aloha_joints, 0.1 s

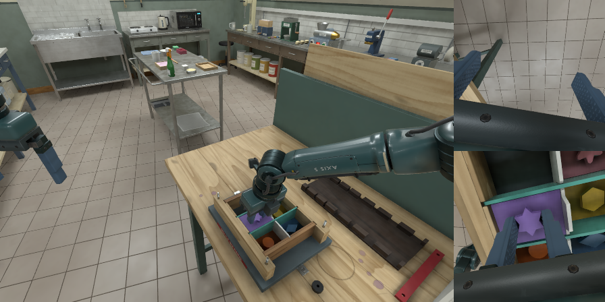R joints 93 21 -121 87 -91 52 36, 513 -84 80, 15 8 -99, 51 -86 0, 30. L joints 133 68 -125 104 -74 92 -149, 421 371 316, 1 0 -100, 0 100 0, 110. Torso joints 510. Base. Head 0 36. Camera 117 0 594, 81 0 -59, 0 -100 0
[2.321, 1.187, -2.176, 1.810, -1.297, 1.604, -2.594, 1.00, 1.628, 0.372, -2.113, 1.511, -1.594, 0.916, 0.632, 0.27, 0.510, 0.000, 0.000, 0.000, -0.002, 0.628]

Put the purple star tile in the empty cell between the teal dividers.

[2.321, 1.187, -2.176, 1.810, -1.297, 1.604, -2.594, 1.00, 1.601, 0.363, -2.122, 1.494, -1.613, 0.896, 0.637, 0.00, 0.510, 0.000, 0.000, 0.000, -0.001, 0.627]
